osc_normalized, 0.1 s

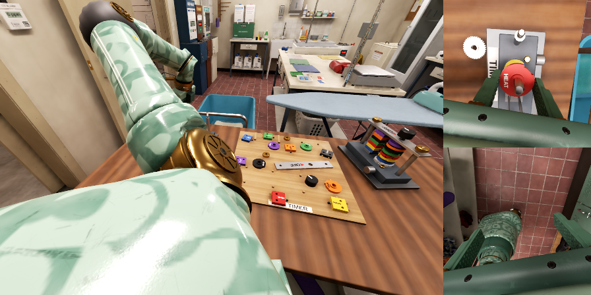R 445 -281 174, 0 0 -100, 0 -100 0, 110. L 2 753 143, -20 11 -97, 50 86 0, 51. Base. Head 83 38. Camera 97 85 476, 9 78 -62, 99 -12 0

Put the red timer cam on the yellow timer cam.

[0.000, 0.000, 0.000, 0.000, 0.000, 0.000, -1.00, 0.002, -0.005, -0.076, 0.057, 0.094, -0.006, 0.14, 0.000, 0.000, 0.000, 0.000, 0.000]
